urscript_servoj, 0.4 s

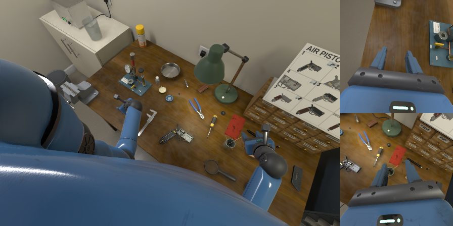R joints 9 -23 135 12 -69 143, 433 -229 295, 70 9 -71, 37 -89 25, 47. L joints 21 0 76 -44 -54 -108, 440 490 92, 20 68 -70, 96 -28 0, 52. Torso joints 816. Base. Head 22 63. Camera 88 22 962, 42 17 -89, 37 -93 0
servoj([0.1568, -0.4025, 2.3496, 0.2084, -1.1973, 2.4930]) # right
rq_move(126) # right
servoj([0.3708, 0.0041, 1.3343, -0.7659, -0.9491, -1.8894]) # left
rq_move(115) # left
set_torso([0.816])
set_base([0.000, 0.000, 0.0000])
set_head([0.3753, 1.0981])

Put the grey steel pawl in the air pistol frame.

servoj([0.1578, -0.4036, 2.3503, 0.2092, -1.1967, 2.4920]) # right
servoj([0.3692, 0.0690, 1.0900, -0.8722, -0.8264, -1.7199]) # left
set_base([0.000, 0.000, 0.0001])
set_head([0.3736, 1.0979])
